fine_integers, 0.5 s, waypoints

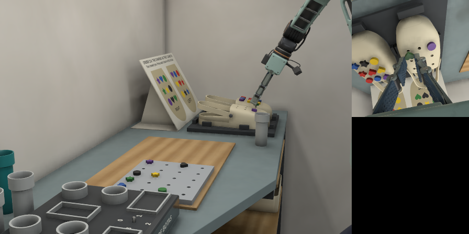R 414 -387 120, 46 0 -89, 0 100 0, 21. Base. Camera 258 1241 401, 27 -94 -21, -96 -28 0
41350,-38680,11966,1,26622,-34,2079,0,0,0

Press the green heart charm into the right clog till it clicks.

41542,-38714,10794,11,26625,-23,924,-28,-8,1
